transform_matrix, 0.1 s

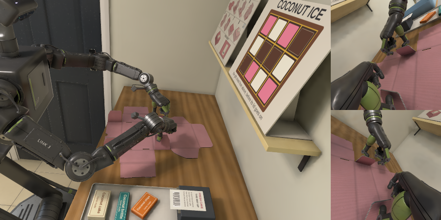R 615 -12 59, 15 22 -96, 57 78 27, 28, tips 17 17 106, 16 76 108, 7 44 75, -10 40 66, -21 39 59. L 614 131 60, 16 -21 -96, -57 78 -26, 27, tips 18 -17 106, 16 -76 107, 6 -43 74, -10 -40 66, -21 -39 60. Base. Camera 445 -849 706, 16 84 -51, 99 -13 10
right matrix: -0.807 0.570 0.151 0.615 0.590 0.776 0.222 -0.012 0.009 0.268 -0.963 0.059; gripper: 0.028; thumb: 0.017 0.017 0.106; index: 0.016 0.076 0.108; middle: 0.007 0.044 0.075; ring: -0.010 0.040 0.066; little: -0.021 0.039 0.059
left matrix: -0.809 -0.566 0.158 0.614 -0.587 0.781 -0.213 0.131 -0.002 -0.265 -0.964 0.060; gripper: 0.027; thumb: 0.018 -0.017 0.106; index: 0.016 -0.076 0.107; middle: 0.006 -0.043 0.074; ring: -0.010 -0.040 0.066; little: -0.021 -0.039 0.060
base: 0.000 0.000 0.000

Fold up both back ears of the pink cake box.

right matrix: -0.740 0.665 0.098 0.617 0.672 0.731 0.117 -0.004 0.006 0.152 -0.988 0.038; gripper: 0.029; thumb: 0.016 0.016 0.107; index: 0.016 0.076 0.107; middle: 0.006 0.044 0.075; ring: -0.010 0.040 0.065; little: -0.021 0.039 0.060
left matrix: -0.744 -0.660 0.102 0.616 -0.668 0.737 -0.104 0.124 -0.007 -0.146 -0.989 0.038; gripper: 0.028; thumb: 0.017 -0.016 0.107; middle: 0.007 -0.043 0.074
